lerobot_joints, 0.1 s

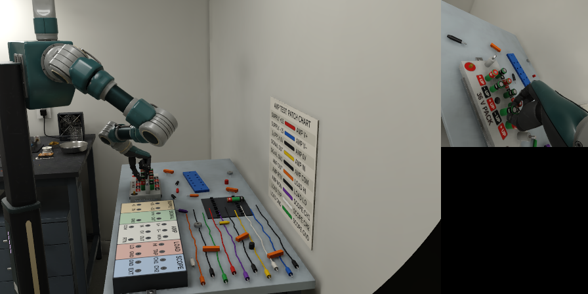R joints 45 40 -104 126 -2 -93 94, 344 -75 71, 4 -17 -98, 100 2 4, 5, tips 15 33 125, 16 61 126, 7 45 63, -10 43 56, -22 42 51. Torso joints 890. Base. Camera -447 -1554 627, 61 75 -26, 78 -63 -1
{"j1.pos": 45.3, "j2.pos": 39.8, "j3.pos": -104.2, "j4.pos": 125.9, "j5.pos": -2.3, "j6.pos": -93.0, "j7.pos": 94.2, "grip.pos": 5, "thumb_x.pos": 14.9, "thumb_y.pos": 32.9, "thumb_z.pos": 124.5, "index_x.pos": 15.6, "index_y.pos": 60.7, "index_z.pos": 125.5, "middle_x.pos": 6.9, "middle_y.pos": 45.3, "middle_z.pos": 63.2, "ring_x.pos": -9.7, "ring_y.pos": 42.7, "ring_z.pos": 55.7, "little_x.pos": -21.9, "little_y.pos": 41.7, "little_z.pos": 50.9, "t1.pos": 890.1, "forward.pos": 0.0, "left.pos": 0.0, "turn_left.pos": 0.0}

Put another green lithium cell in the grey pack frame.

{"j1.pos": 44.9, "j2.pos": 39.6, "j3.pos": -104.3, "j4.pos": 125.2, "j5.pos": -2.6, "j6.pos": -92.5, "j7.pos": 94.3, "grip.pos": 0, "thumb_x.pos": 16.1, "thumb_y.pos": 47.6, "thumb_z.pos": 119.4, "index_x.pos": 18.0, "index_y.pos": 45.8, "index_z.pos": 120.5, "middle_x.pos": 6.8, "middle_y.pos": 44.5, "middle_z.pos": 63.7, "ring_x.pos": -9.8, "ring_y.pos": 42.8, "ring_z.pos": 55.4, "little_x.pos": -21.2, "little_y.pos": 40.8, "little_z.pos": 51.5, "t1.pos": 890.1, "forward.pos": 0.0, "left.pos": 0.0, "turn_left.pos": 0.0}
